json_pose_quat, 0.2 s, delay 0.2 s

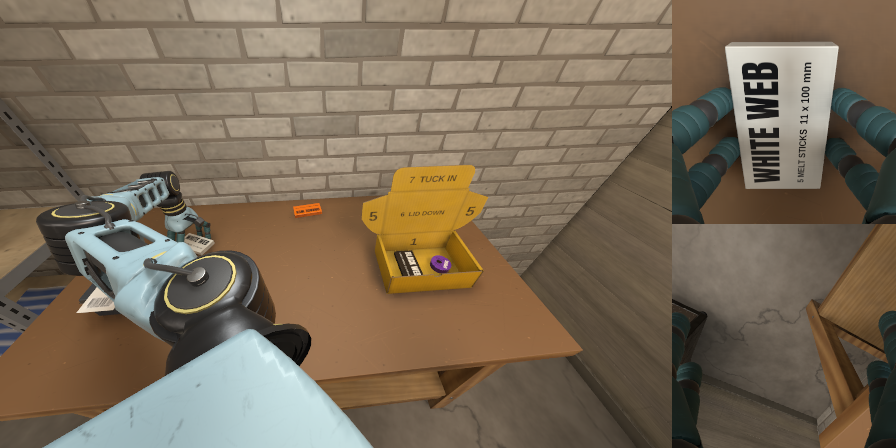R 337 -166 1005, -1 0 -100, 0 100 0, 112, tips 19 -66 131, 19 66 131, -19 66 131, -19 -66 131. L 16 766 885, 0 0 -100, -83 -56 0, 56, tips 19 35 131, 19 -38 131, -19 -37 131, -19 36 131. Base. Head 55 41. Camera 100 71 1417, 43 62 -66, 82 -58 0
{"right": {"position": [0.337, -0.166, 1.005], "rotation": [0.003, 0.002, -1.000, 0.000], "gripper": 0.112, "thumb": [0.019, -0.066, 0.131], "index": [0.019, 0.066, 0.131], "middle": [-0.019, 0.066, 0.131], "ring": [-0.019, -0.066, 0.131]}, "left": {"position": [0.016, 0.766, 0.885], "rotation": [0.000, 0.882, -0.470, -0.002], "gripper": 0.056, "thumb": [0.019, 0.035, 0.131], "index": [0.019, -0.038, 0.131], "middle": [-0.019, -0.037, 0.131], "ring": [-0.019, 0.036, 0.131]}, "base": [0.000, 0.000, 0.000], "head": [0.958, 0.713]}

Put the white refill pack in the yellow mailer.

{"right": {"rotation": [0.003, 0.002, -1.000, -0.001]}, "left": {"gripper": 0.039, "thumb": [0.019, 0.028, 0.130], "index": [0.019, -0.026, 0.130], "middle": [-0.019, -0.026, 0.130], "ring": [-0.019, 0.025, 0.130]}, "head": [0.957, 0.713]}
